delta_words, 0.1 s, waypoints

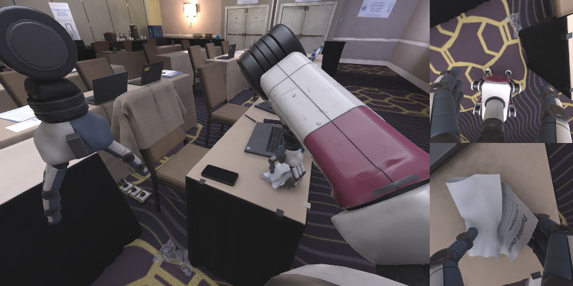R 274 502 512, 1 100 -1, 67 -1 -74, 77, tips 0 -49 145, 23 45 147, 0 45 146, -23 45 147. L -213 250 231, 0 100 0, 80 0 60, 126, tips 0 76 145, 23 -74 147, 0 -74 147, -23 -74 147. Camera 520, 0 55 83, 100 0 0

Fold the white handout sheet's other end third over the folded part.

R left 4 down 1 away 4 tipright 1 close 9t500504500i500494500m500494500r500494500 L right 0
